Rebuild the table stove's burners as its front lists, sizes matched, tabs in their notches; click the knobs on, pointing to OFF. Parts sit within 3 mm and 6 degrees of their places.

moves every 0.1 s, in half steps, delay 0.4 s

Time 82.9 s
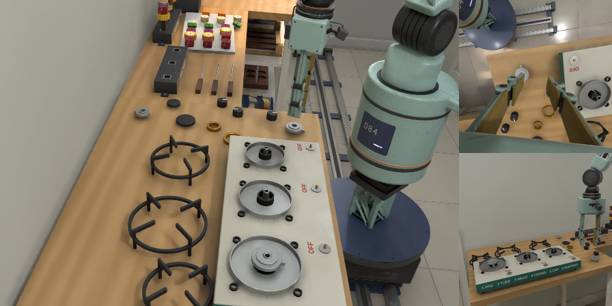C536 R557658528499600497466497406058e611475568

R498514502
hold
R500500500
hold
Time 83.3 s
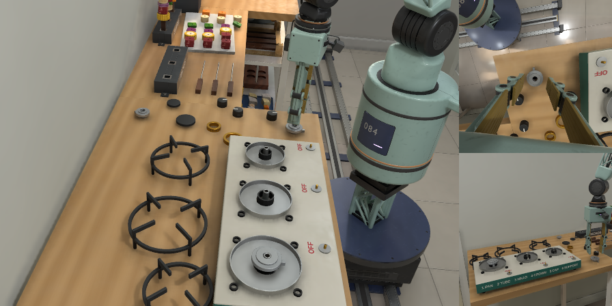C536 R559670536500600499466499406058e602479565

hold
hold
R500510500
R500520500
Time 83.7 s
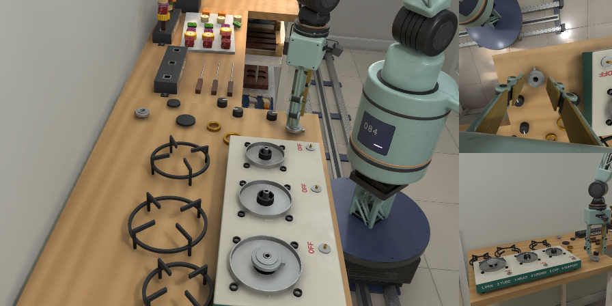C536 R559671536500600500466500406058e601480564

R498526500
R500524500
R500518500
R500512500
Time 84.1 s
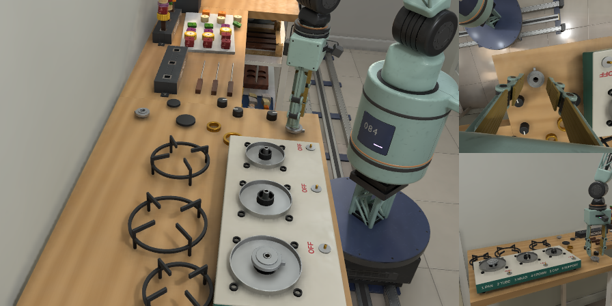C536 R559672536500600500466500406058e600480563

hold
R500502500
hold
R500500500500500500483
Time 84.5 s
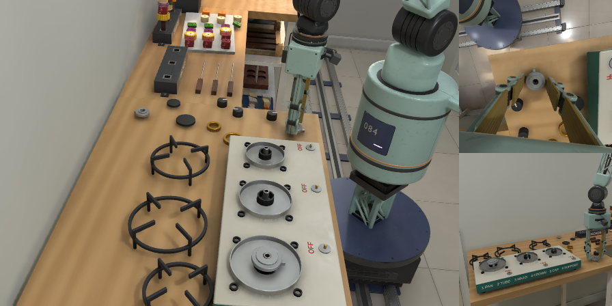C536 R559677536500600500466500406058e595483560

hold
hold
hold
hold
hold
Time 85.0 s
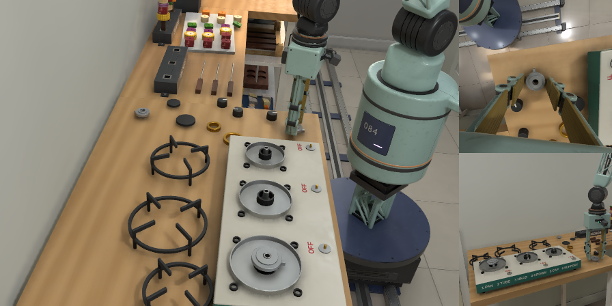C536 R559678536500600500466500406058e595483560

R500500500500500500493
R500500500500500500504
hold
hold
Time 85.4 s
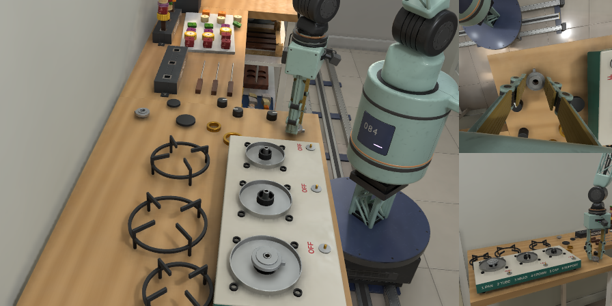C536 R559677536500600500466500406046e595483560

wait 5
R500484500
R500464498
R498440492
R495426482
R488414457
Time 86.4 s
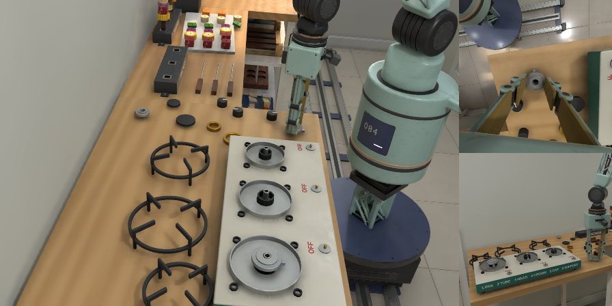C536 R559677536500600500466500406046e595483560

R479414431
R471432402500498498500
R467456386
R464478376
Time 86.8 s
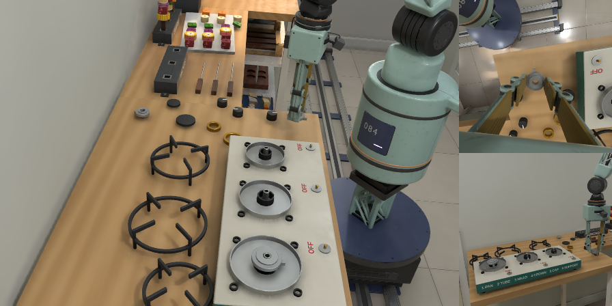C536 R558664534499600500466500406046e605477566

R464490372496498500500
R462500370
R462502370
R462504372494498502500
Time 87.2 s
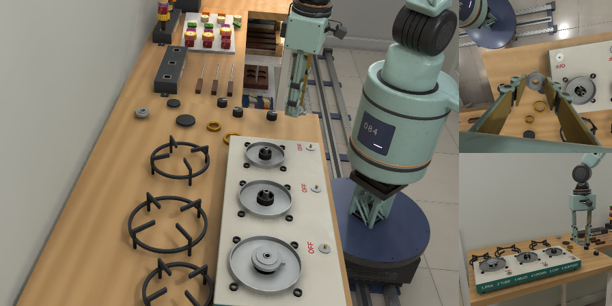C536 R552651513500600502467502406046e611476563

R462502372
R462504374
R464506376496498502500
R467508386
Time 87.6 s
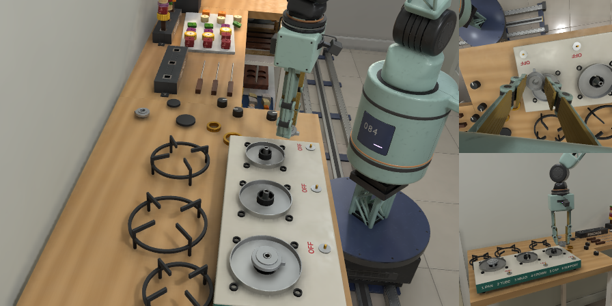C536 R544650486501600502467503406046e605483548

R471510398
R476512419
R481516437494498502500
R488520461
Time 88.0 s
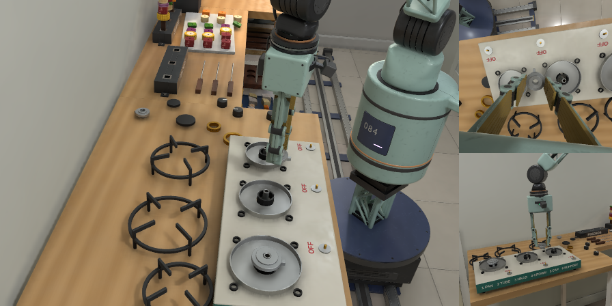C536 R537650461501600503469503405046e598493532

R495520482
R498514494
hold
R500500500
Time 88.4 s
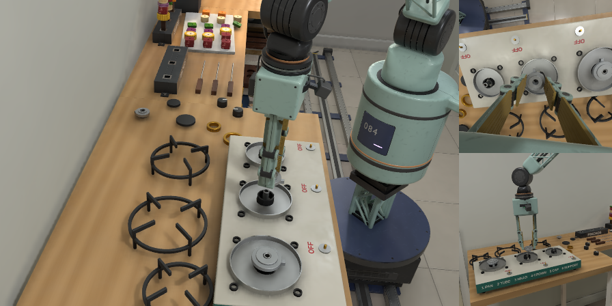C536 R532652445501600502469502405046e593501521

hold
hold
hold
hold
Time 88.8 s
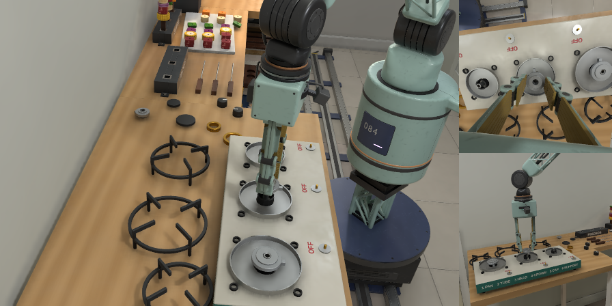C536 R532655444500600500469500405046e592503519

R498500498
hold
R500500500
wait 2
R500500500
R500502500500502500500
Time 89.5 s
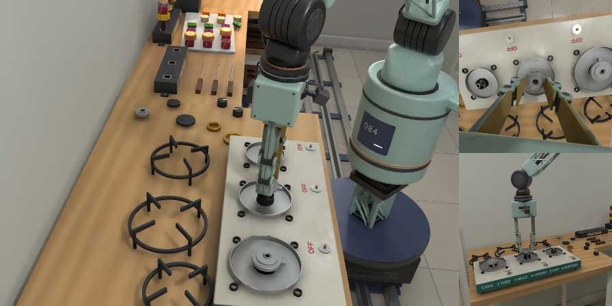C536 R532655443500600500469500405046e592503519

R498506500
R498510502
R500510500
R500510500
R500510500
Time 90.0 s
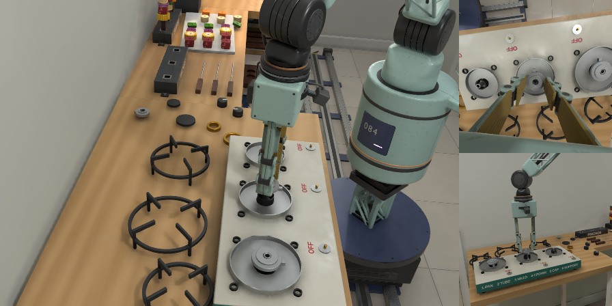C536 R532655444500600500469500405046e592503519

R500512500
R500512500
R500512500
R500510500
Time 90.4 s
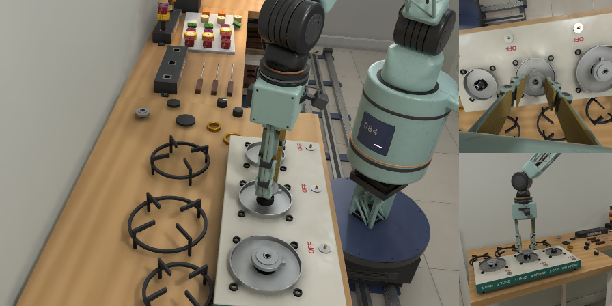C536 R532657444500600500469500405046e591504519

R500510500
R500508500
hold
hold
